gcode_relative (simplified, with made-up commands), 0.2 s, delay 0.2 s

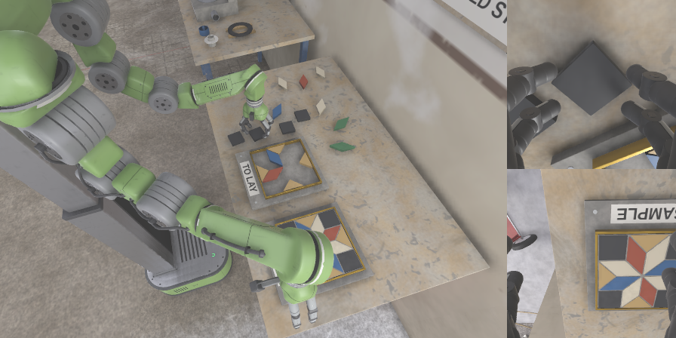R 400 -517 192, 0 0 -100, 0 100 0, 126, tips 18 -74 147, 18 74 147, -18 74 147, -18 -74 147. L 495 103 32, 0 0 -100, 82 -57 0, 57, tips 18 36 147, 18 -36 146, -18 -36 146, -18 36 147. Base. Camera 323 -617 867, 11 54 -83, 96 -28 -6

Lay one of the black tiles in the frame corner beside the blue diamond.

T2 G91 G1 X-0.7 Y-0.4 Z-1.6 A0.0 B0.0 C0.0 S43.6
T2 M100 (thumb) 0.0 -2.3 -0.5
T2 M100 (index) 0.0 5.0 -0.5
T2 M100 (middle) 0.0 5.0 -0.5
T2 M100 (ring) 0.0 -3.9 -0.5
